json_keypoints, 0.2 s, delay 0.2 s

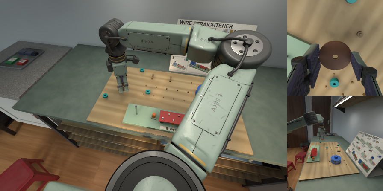R 627 205 876, 1 0 -100, 89 46 1, 50. Base. Camera 231 16 1316, 62 13 -77, 21 -98 0
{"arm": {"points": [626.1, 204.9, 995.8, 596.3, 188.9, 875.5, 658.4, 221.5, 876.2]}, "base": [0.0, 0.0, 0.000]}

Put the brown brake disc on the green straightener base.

{"arm": {"points": [558.2, 138.9, 1015.4, 530.5, 122.6, 895.4, 586.9, 153.9, 895.5]}, "base": [-0.1, -0.3, 0.000]}
